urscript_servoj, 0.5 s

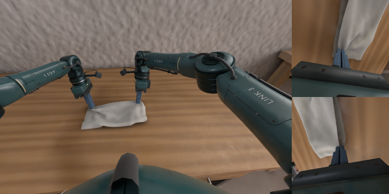R joints 86 0 -113 38 -57 80 -56, 552 -24 834, -26 17 -95, 96 -1 -26, 2. L joints 79 26 -90 52 -80 90 -65, 550 203 831, -27 -17 -95, -96 0 27, 2. Torso joints 365. Base. Head -7 45. Camera 110 -10 1295, 71 -8 -70, -12 -99 0
servoj([1.5076, 0.0073, -1.9691, 0.6571, -0.9875, 1.4008, -0.9860]) # right
rq_move(250) # right
servoj([1.3725, 0.4589, -1.5693, 0.9010, -1.3877, 1.5671, -1.1269]) # left
rq_move(251) # left
set_torso([0.365])
set_base([0.000, 0.000, 0.0000])
set_head([-0.1193, 0.7814])

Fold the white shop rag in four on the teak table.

servoj([1.4789, -0.0324, -1.9669, 0.5589, -0.9878, 1.4237, -1.0333]) # right
rq_move(244) # right
servoj([1.3629, 0.4280, -1.5709, 0.8361, -1.3903, 1.5647, -1.1622]) # left
rq_move(247) # left
